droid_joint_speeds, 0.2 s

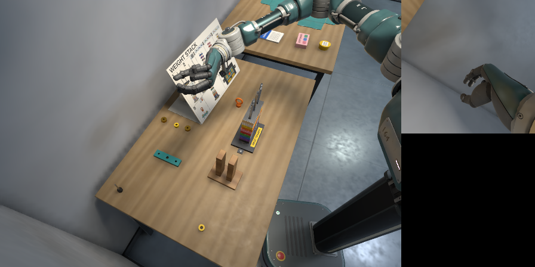R joints 80 71 -95 102 14 32 -25, 601 -170 407, 92 40 0, -40 92 -2, 26, tips 15 26 125, 24 67 126, 6 67 126, -10 41 66, -21 39 59. Torso joints 765. Base. Camera 463 312 868, 10 -56 -82, -99 -12 -4

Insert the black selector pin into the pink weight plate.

[0.00, 0.02, 0.00, 0.03, 0.00, -0.01, -0.01, 0.73, 0.000, 0.000, 0.000, 0.000, 0.000, 0.000, 0.000, 0.000, 0.000, 0.000, 0.000, 0.000, 0.000, 0.000, 0.000, 0.000, 0.216, -0.095, 0.53]
